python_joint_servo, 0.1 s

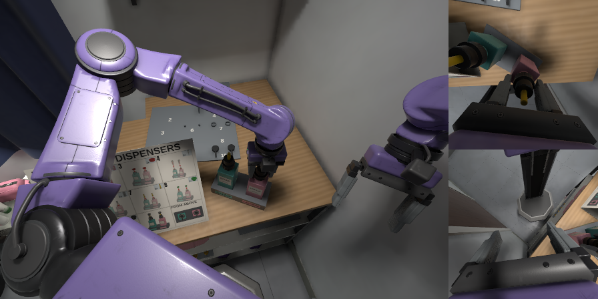R joints 162 -4 14 109 36 -97 41, 362 -146 312, -48 0 -88, 0 100 0, 94. L joints 112 30 61 111 -54 -80 -55, 435 78 167, 0 0 -100, 48 -88 0, 49. Torso joints 773. Base. Head 28 54. Camera 115 34 700, 52 27 -81, 46 -89 0
right.servo_j([2.827, -0.067, 0.246, 1.900, 0.620, -1.685, 0.724])
right.gripper.move(0.094)
left.servo_j([1.960, 0.528, 1.070, 1.940, -0.947, -1.398, -0.956])
left.gripper.move(0.049)
torso.move(0.773)
base.move(0.000, 0.000, 0.000)
head.move(0.482, 0.942)

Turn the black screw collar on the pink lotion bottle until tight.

right.servo_j([2.826, -0.067, 0.246, 1.900, 0.620, -1.683, 0.723])
left.servo_j([2.060, 0.476, 0.966, 1.942, -0.901, -1.291, -0.391])
